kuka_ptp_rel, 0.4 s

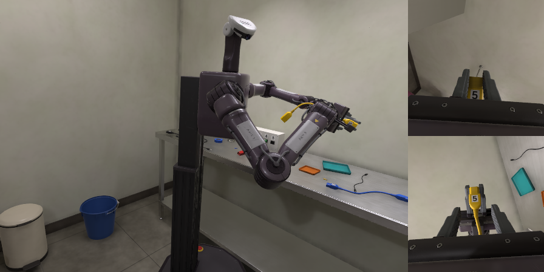R joints 41 31 -36 117 -41 -26 -7, 551 54 341, 60 77 -22, -34 0 -94, 53. L joints 95 66 -103 110 -4 6 12, 615 109 319, 63 -74 -23, 34 0 94, 22. Torso joints 773. Base. Camera 218 -1055 506, -23 94 -26, 96 26 6

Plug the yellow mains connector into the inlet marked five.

R: PTP_REL {A1 0.46, A2 -0.70, A3 -0.46, A4 -0.92, A5 0.20, A6 -0.14, A7 -0.43}
L: PTP_REL {A1 -0.01, A2 -0.01, A3 -0.01, A4 -0.05, A5 0.01, A6 0.04, A7 0.00}
L: GRIP(0.1)
